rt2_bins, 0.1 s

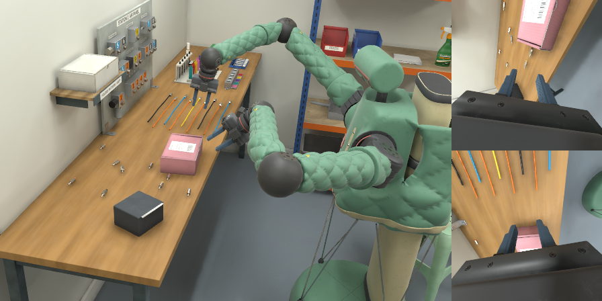R 754 -193 172, 17 0 -98, -98 -3 -17, 40. L 643 152 173, 77 2 -64, -64 -2 -77, 41. Base. Camera 460 1754 990, 8 -88 -46, -99 -12 6

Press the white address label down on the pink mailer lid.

1 128 128 128 128 128 128 162 128 128 128 128 128 128 161 128 128 128
